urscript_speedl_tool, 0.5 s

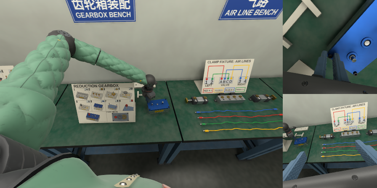R 656 221 107, -17 50 85, 98 -1 20, 110. L 49 704 579, 0 100 0, 57 0 -82, 14. Base. Head 16 47. Camera 1593, 0 74 68, 100 0 0

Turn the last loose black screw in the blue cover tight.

speedl(in_tool([0.000, -0.001, 0.000, 0.00, 0.00, 0.00]), a=5) # right
rq_move(0) # right
speedl(in_tool([0.001, 0.000, 0.000, 0.00, -0.01, -2.03]), a=5) # left
rq_move(222) # left
set_base([0.000, 0.000, 0.000])
set_head([0.00, 0.00])
